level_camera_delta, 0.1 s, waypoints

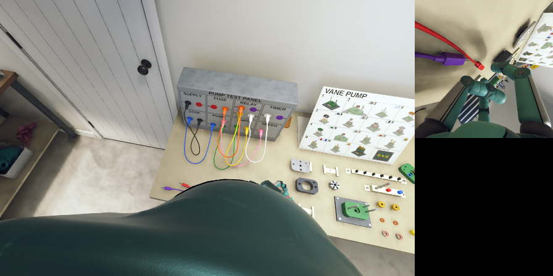R 317 833 196, 73 64 23, 61 -77 19, 34, tips 0 29 106, 21 12 152, -20 12 152. Base. Head 18 61. Camera 1713, 0 87 49, 100 0 0

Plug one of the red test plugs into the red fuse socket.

R501505500500500500501t500500500i499500499m500500500 B500500499 E499500
